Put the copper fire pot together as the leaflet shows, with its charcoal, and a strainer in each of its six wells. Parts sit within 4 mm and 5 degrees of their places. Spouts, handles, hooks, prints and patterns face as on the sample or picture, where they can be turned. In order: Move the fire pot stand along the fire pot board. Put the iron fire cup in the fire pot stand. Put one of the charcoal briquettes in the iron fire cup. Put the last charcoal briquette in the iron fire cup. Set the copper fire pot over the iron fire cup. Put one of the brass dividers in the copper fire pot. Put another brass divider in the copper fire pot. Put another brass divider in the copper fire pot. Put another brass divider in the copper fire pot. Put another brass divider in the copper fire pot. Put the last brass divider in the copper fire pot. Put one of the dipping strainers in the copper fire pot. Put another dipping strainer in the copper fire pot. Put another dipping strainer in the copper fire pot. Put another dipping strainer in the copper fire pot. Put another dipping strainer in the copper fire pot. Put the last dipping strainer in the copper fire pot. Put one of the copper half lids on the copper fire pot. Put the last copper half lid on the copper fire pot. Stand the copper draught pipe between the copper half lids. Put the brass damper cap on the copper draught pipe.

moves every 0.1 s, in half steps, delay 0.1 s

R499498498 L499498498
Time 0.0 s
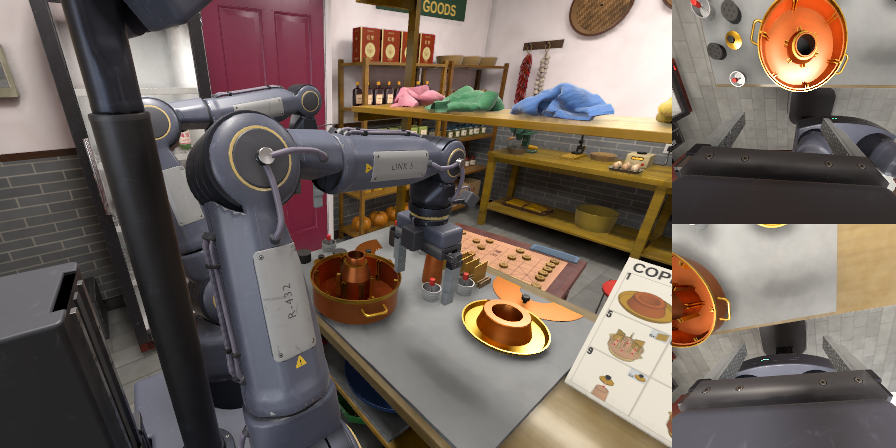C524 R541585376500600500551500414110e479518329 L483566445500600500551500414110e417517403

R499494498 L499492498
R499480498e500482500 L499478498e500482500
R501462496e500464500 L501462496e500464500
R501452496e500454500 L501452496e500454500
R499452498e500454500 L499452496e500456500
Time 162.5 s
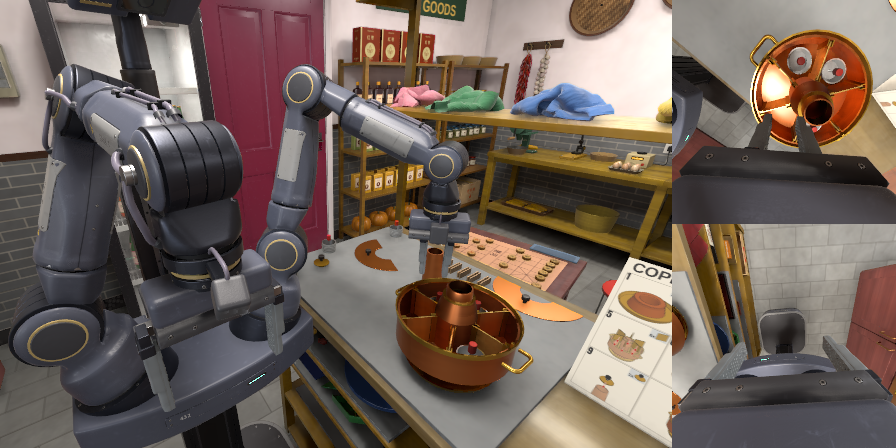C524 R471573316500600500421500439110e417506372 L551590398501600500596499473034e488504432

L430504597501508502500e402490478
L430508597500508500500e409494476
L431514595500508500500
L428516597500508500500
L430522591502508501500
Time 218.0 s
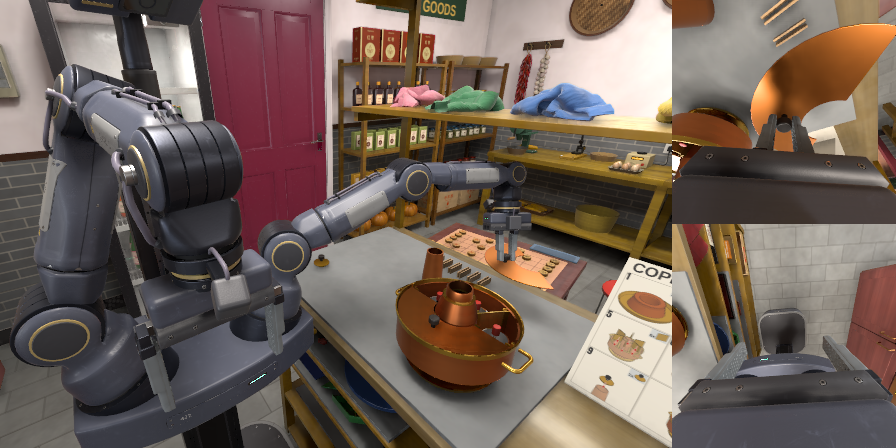C524 R471573316500600500421500439110e417506371 L618612447499594466600500498021e544552442

L459476497500540500500
L457478497500540500500
L457480497500540500500
L456482494500542500500
L457484490500540500500
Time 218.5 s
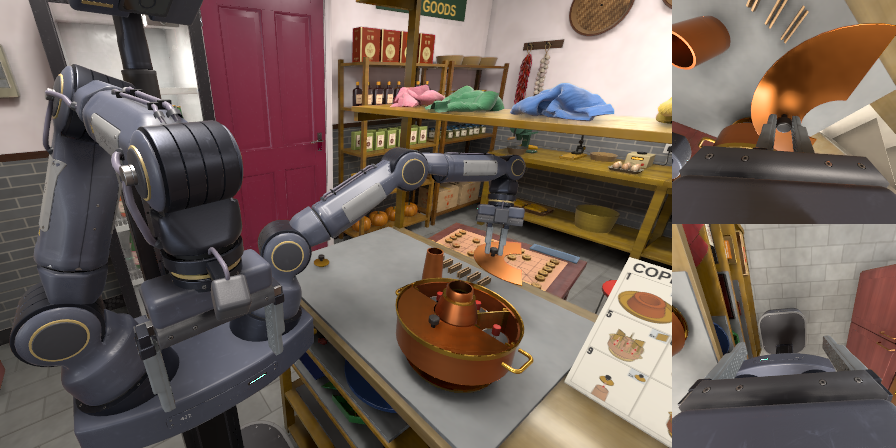C524 R471573316500600500421500439110e417506371 L608607446487594468593500463021e541546441

L458486489500540500500
L458488487500540500500
L460492485500540500500
L461492483500540500500
L463494482500540500500
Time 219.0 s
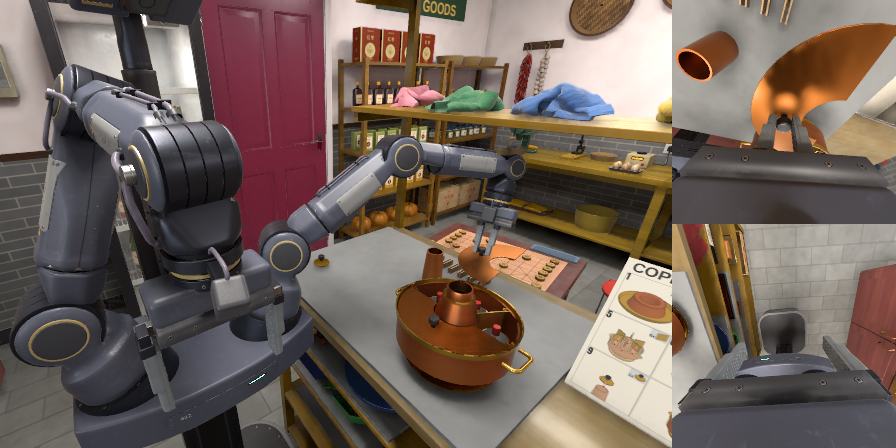C524 R471573316500600500421500439110e417506371 L598605443477594475574500432021e537538439

L464494478498540499500
L466494474500540500500
L468494473500540500500
L470494471500540500500
L474492472500540500500
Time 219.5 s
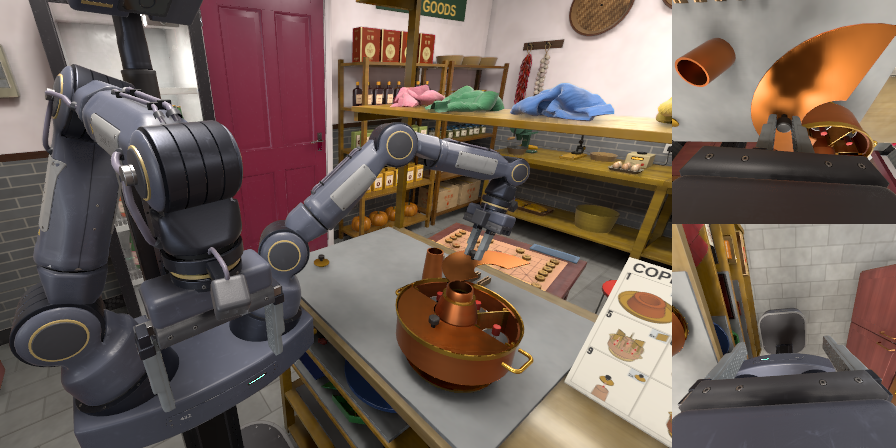C524 R471573316500600500421500439110e417506372 L590604437470594485545500411021e533531435

L477490469500540500500
L479490470500538500500
L480492468499540502500
L482490468499540502500
L485490465498540499500
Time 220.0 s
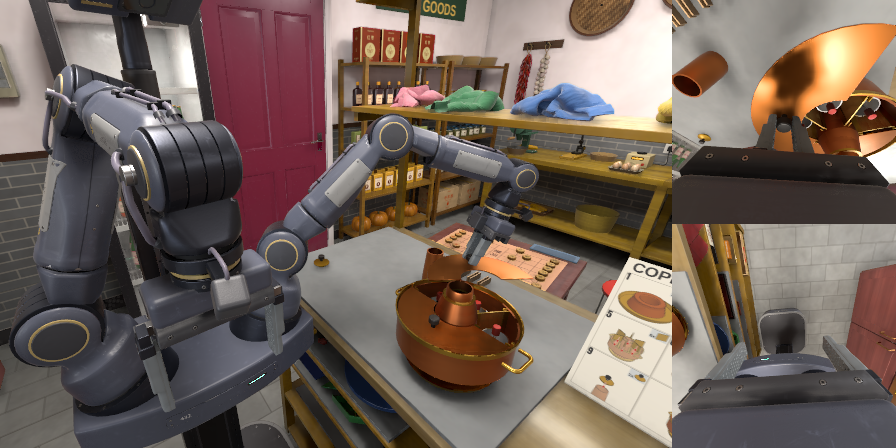C524 R471573316500600500421500439110e417506372 L585603429466594497510501401021e530526431

L486490467498540499500
L487490465500540500500
L488490466500540500500
L491492464500540500500e498496493
L491492464500540500500
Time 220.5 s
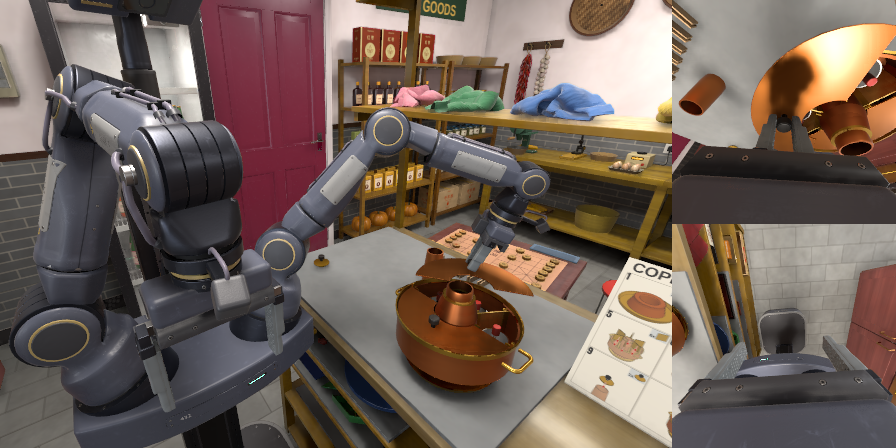C524 R471573316500600500421500439110e417506372 L582601420467594509474500403021e528523427

L493492465500538500500
L493494463498540499500
L495496465500540500500
L495498465500540500500
L497502466500536500500
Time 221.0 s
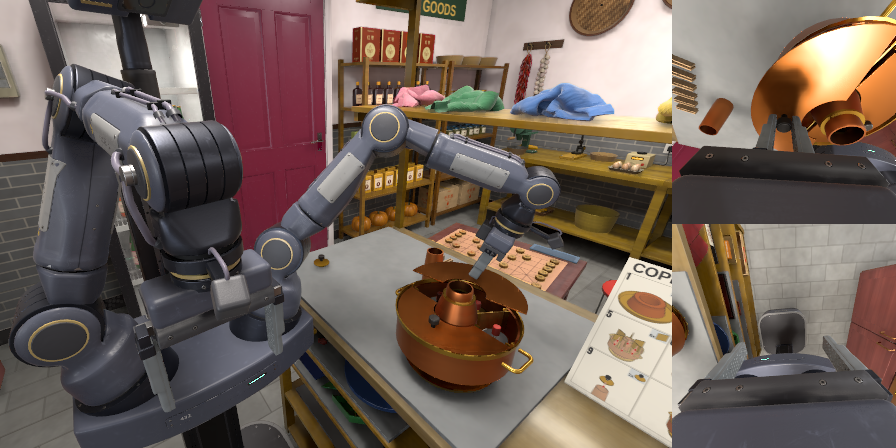C524 R471573316500600500421500439110e417506372 L582601411472594520441500419021e527522425

L498508470500532500500
L497520481500522500500
L498530491
L497526497
L498514499
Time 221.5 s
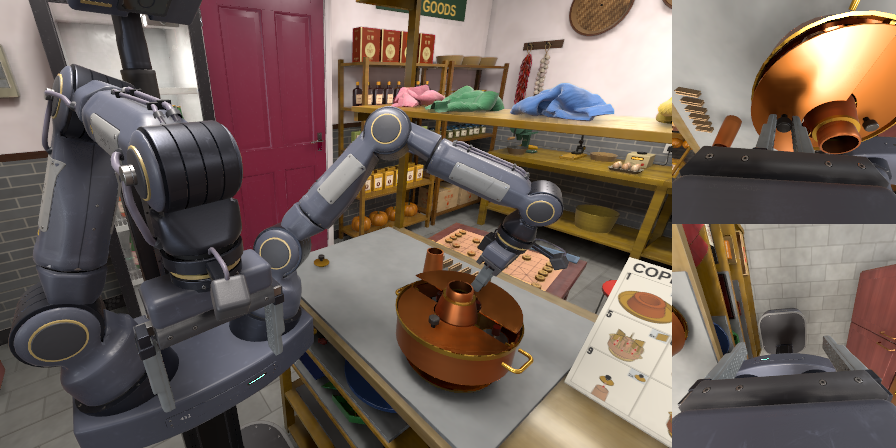C524 R471573316500600500421500439110e417506372 L582605405477594525427500432021e528523422

L498504499
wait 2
L496496501
hold
L498504501
L498514501
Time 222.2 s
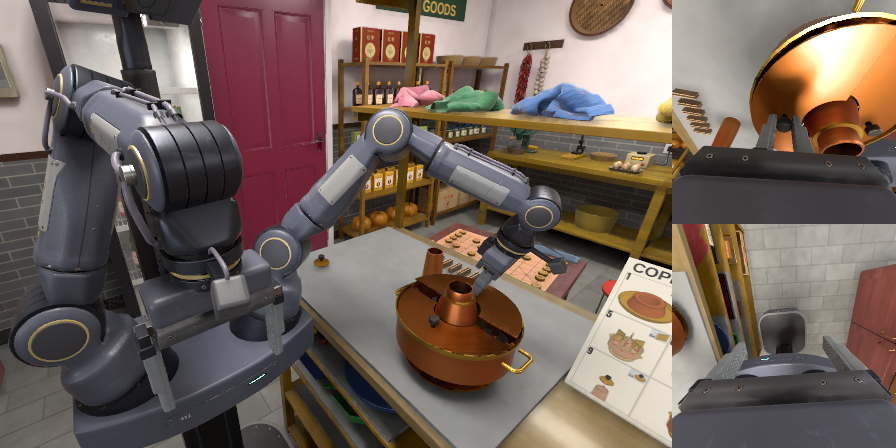C524 R471573316500600500421500439110e417506372 L582608405477594525427500432021e529524422

L498518501
L498516501
L496512501
L496508501
hold
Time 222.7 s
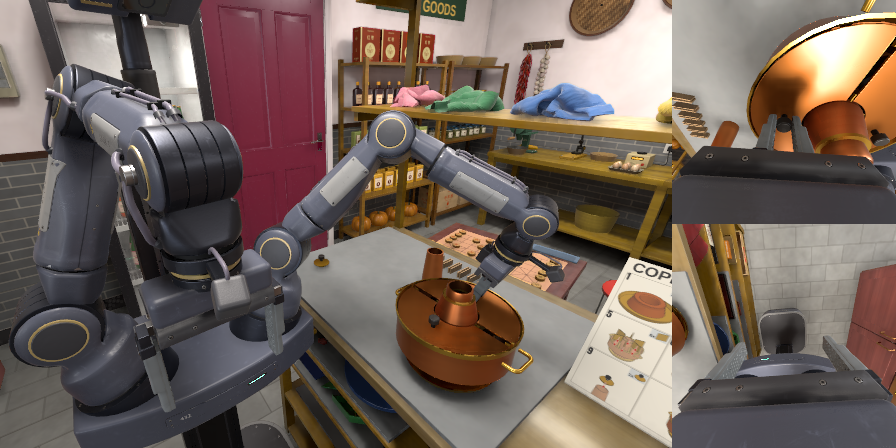C524 R471573316500600500421500439110e417506372 L582612405477594525427500432021e531525422

hold
hold
L496498499500500500517
hold
hold
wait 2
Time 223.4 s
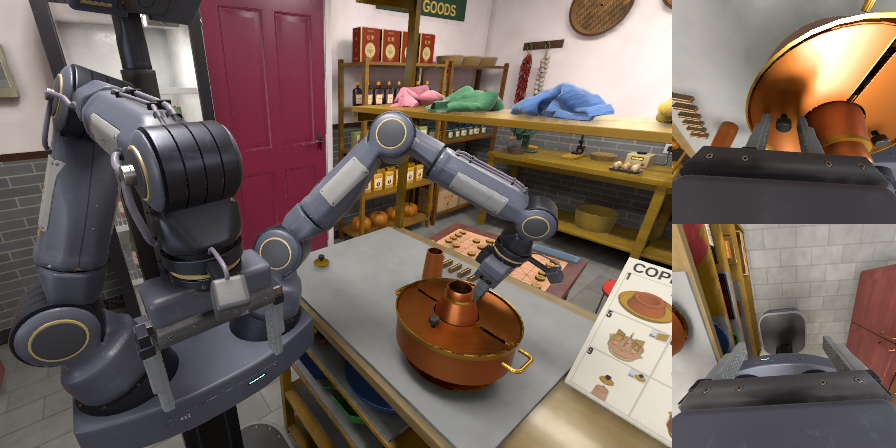C524 R471573316500600500421500439110e417506372 L581613405477594525427500432038e531525422

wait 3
L498478501
L497456503
L496428514499500498500
L495416534497500497536
L494442569491500494500
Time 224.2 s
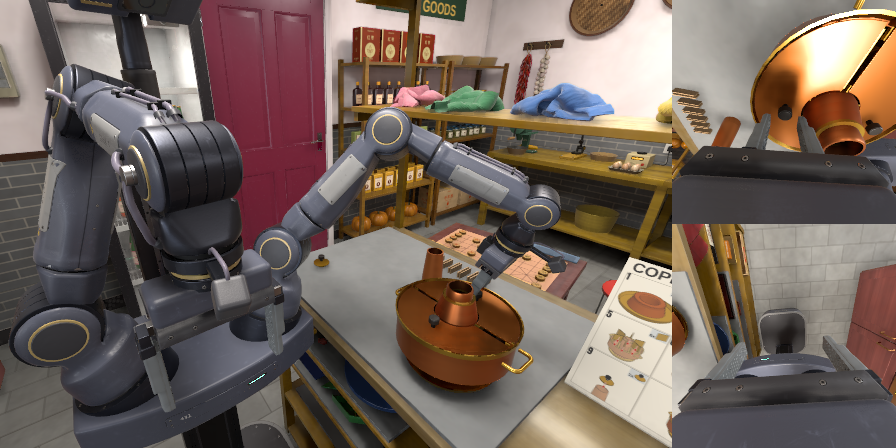C524 R471573316500600500421500439110e417506372 L581605406477594525427500432038e528523423

L492486597490500491500
L492508614489500489500
L494512614489500489500
L492514614489500489500
L493518612489500489500
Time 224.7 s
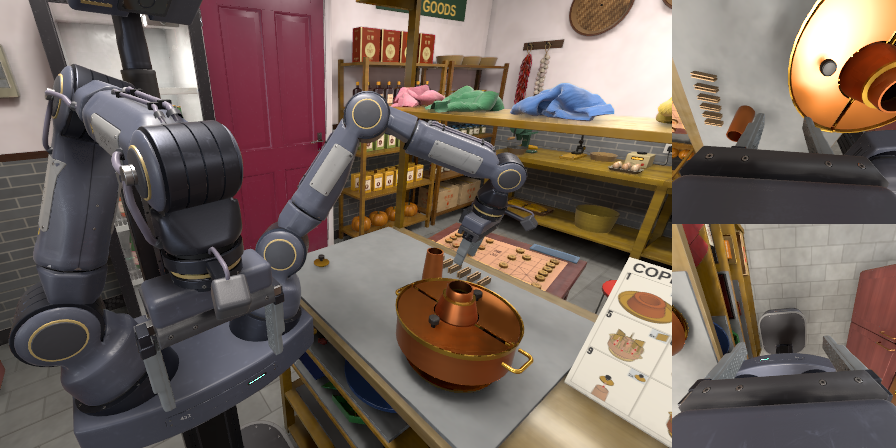C524 R471573316500600500421500439110e417506372 L581599427484597518427500432055e517516432

L493526612489500489500
L493530612489500489500
L493524610489500489500
L493518610489500489500e501512535
L493522602490500489500e506518539
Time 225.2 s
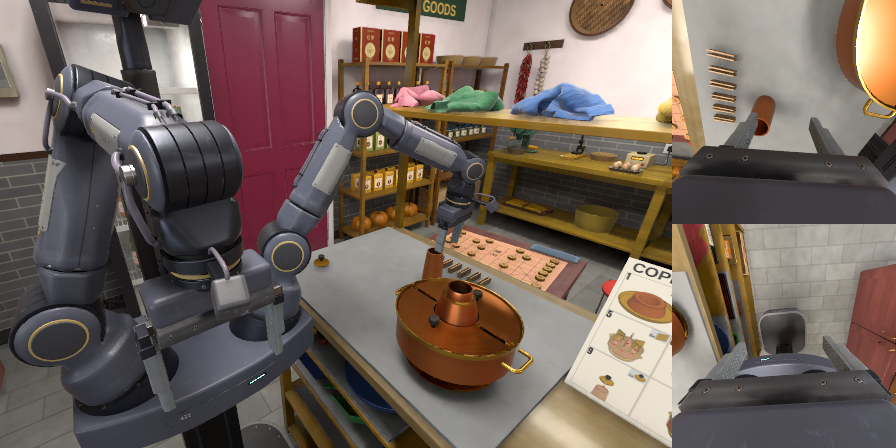C524 R471573316500600500421500439110e417506371 L579606458494600506427500432074e513515438

L494534583492500492500
L495540548495500495500
L497540520
L498528499
L497516497
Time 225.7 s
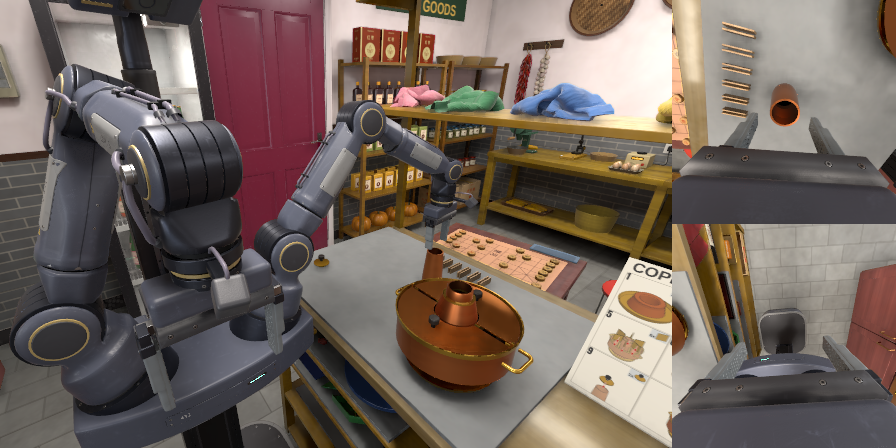C524 R471573316500600500421500439110e417506371 L579615475500600500427500432074e516520445

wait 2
L498498499
hold
L498500499
L498510499
L496522499
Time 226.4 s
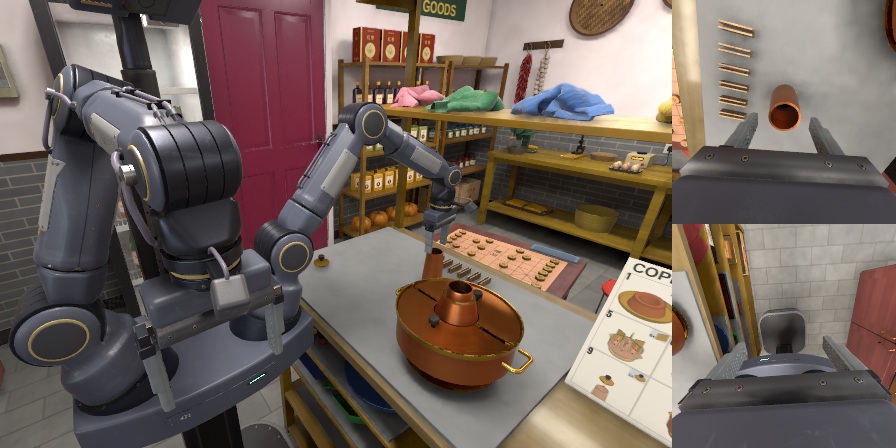C524 R471573316500600500421500439110e417506371 L579617475500600500427500432074e517521446

L496534499
L498540499
L498534499
L496524499
L498510499
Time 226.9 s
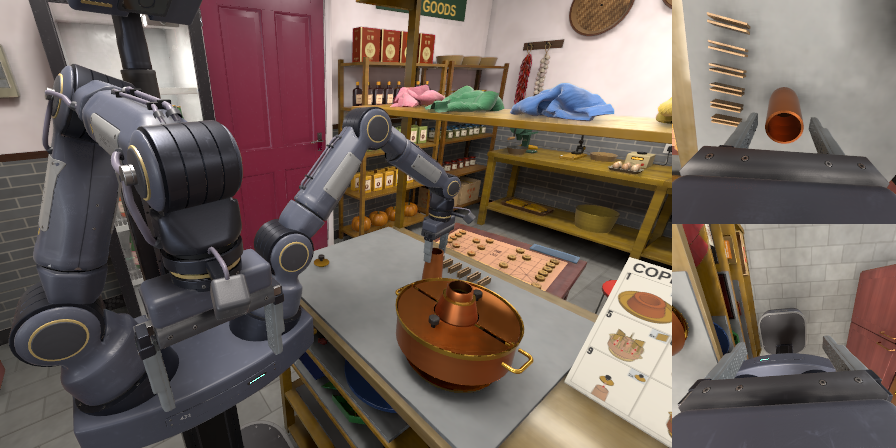C524 R471573316500600500421500439110e417506372 L579626475500600500427500432074e520524447

hold
hold
L498498499500500500466
hold
hold
hold
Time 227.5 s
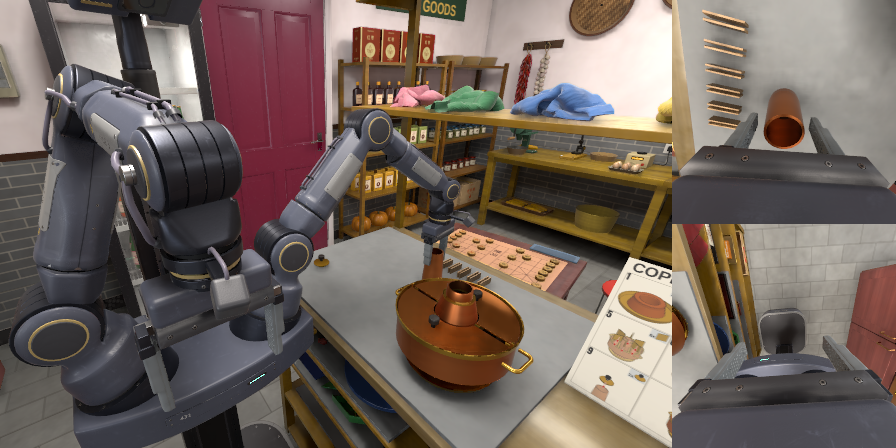C524 R471573316500600500421500439110e417506371 L579627475500600500427500432070e520524447

hold
hold
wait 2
L496480499
L495460495
L488432476
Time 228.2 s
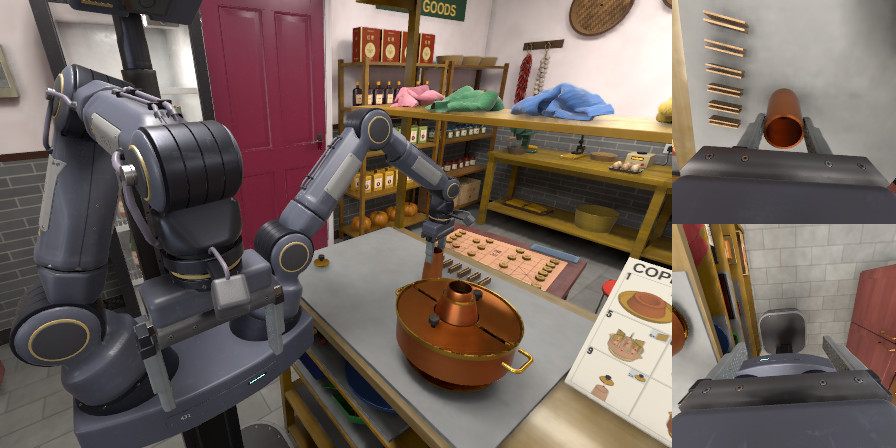C524 R471573316500600500421500439110e417506371 L578625475499600500427500432053e520524447

L481416454
L474412435
L470418426
L468424419
L470428417
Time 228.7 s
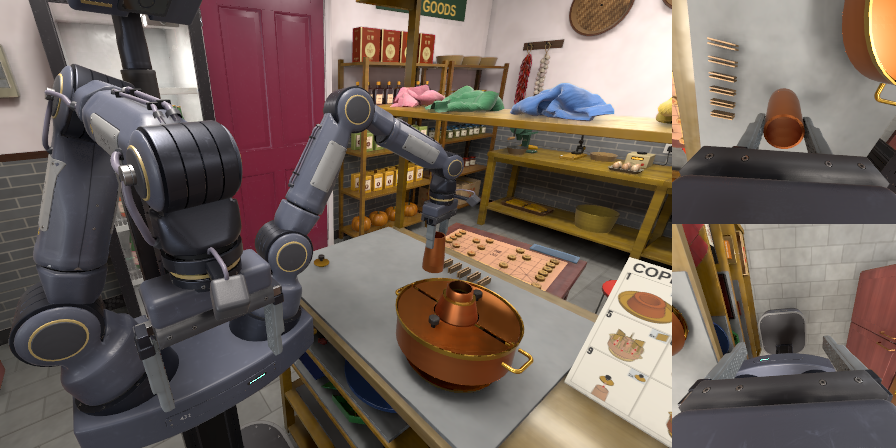C524 R471573316500600500421500439110e417506371 L573606460500600500427500432053e508513439

L471430416
L471432414
L473434410
L475436406
L480440406
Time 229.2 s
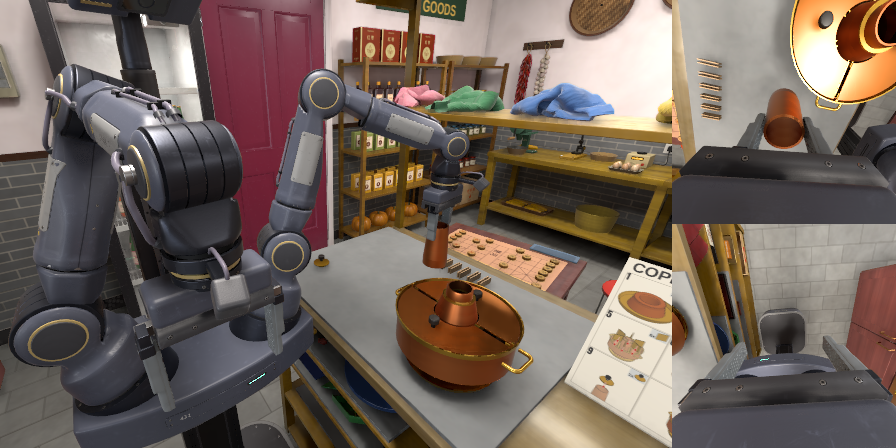C524 R471573316500600500421500439110e417506372 L567589438500600501427500432053e494505432

L483440402
L489444404
L492444398
L500450401
L504458400
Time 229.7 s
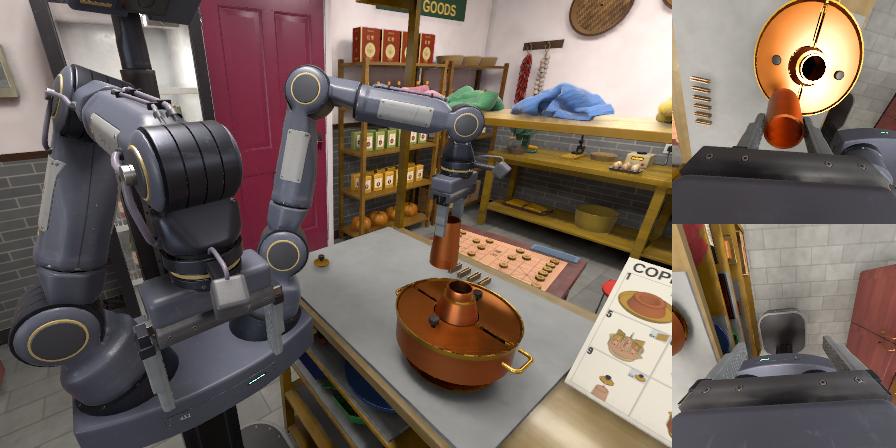C524 R471573316500600500421500439110e417506372 L564575413500600501427500432053e489504432

L510472403
L510490416
L508512448
L501526480
L496524499
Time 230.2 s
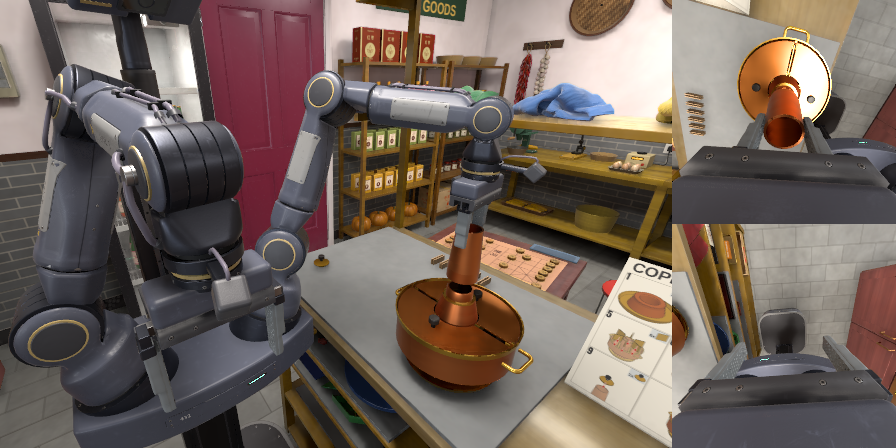C524 R471573315500600500421500439110e417506372 L567572393499600500427500432053e499507432

L495512503
L498504501
hold
hold
hold
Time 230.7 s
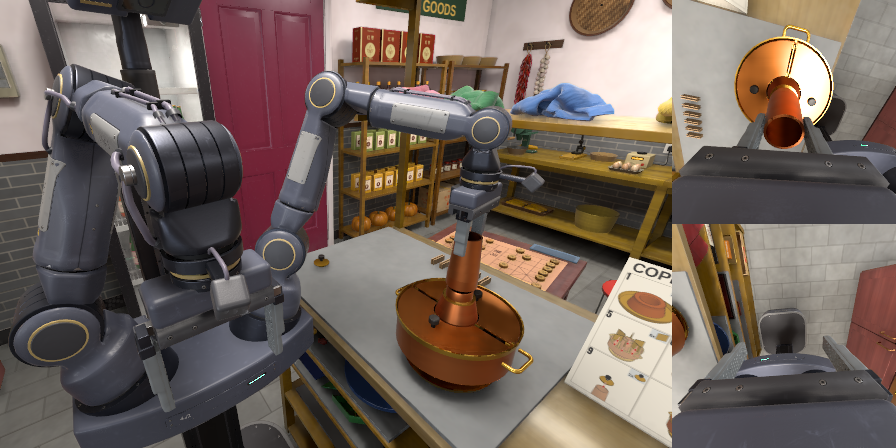C524 R471573316500600500421500439110e417506372 L567575393500600500427500432053e499507432

L496508501
L496520501
L496528501
L498526501
L498520501
L496512499
